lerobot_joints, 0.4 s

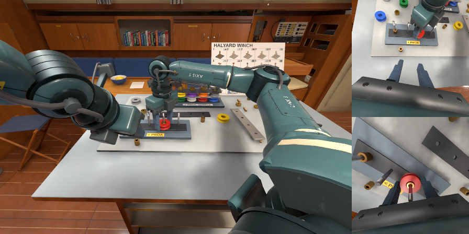R joints 98 58 -92 97 -85 95 32, 472 -311 42, 0 0 -100, 12 -99 0, 53. L joints 149 -5 -123 105 -52 24 36, 384 -155 137, 35 -47 -81, -81 -59 0, 38. Torso joints 251. Base. Head -40 33. Camera 97 -57 369, 64 -54 -55, -64 -77 0
{"right_j1.pos": 98.5, "right_j2.pos": 58.5, "right_j3.pos": -91.6, "right_j4.pos": 97.2, "right_j5.pos": -85.0, "right_j6.pos": 95.1, "right_j7.pos": 32.3, "right_grip.pos": 48, "left_j1.pos": 149.5, "left_j2.pos": -5.0, "left_j3.pos": -122.7, "left_j4.pos": 105.2, "left_j5.pos": -52.4, "left_j6.pos": 23.9, "left_j7.pos": 36.5, "left_grip.pos": 34, "t1.pos": 251.4, "forward.pos": 0.0, "left.pos": 0.0, "turn_left.pos": 0.0, "pan.pos": -40.0, "tilt.pos": 33.4}

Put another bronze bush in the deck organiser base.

{"right_j1.pos": 101.0, "right_j2.pos": 55.8, "right_j3.pos": -89.7, "right_j4.pos": 88.6, "right_j5.pos": -84.1, "right_j6.pos": 99.6, "right_j7.pos": 23.8, "right_grip.pos": 56, "left_j1.pos": 149.3, "left_j2.pos": -5.0, "left_j3.pos": -122.7, "left_j4.pos": 105.0, "left_j5.pos": -52.3, "left_j6.pos": 24.0, "left_j7.pos": 36.3, "left_grip.pos": 34, "t1.pos": 251.4, "forward.pos": -0.1, "left.pos": 0.0, "turn_left.pos": 0.0, "pan.pos": -40.0, "tilt.pos": 33.4}
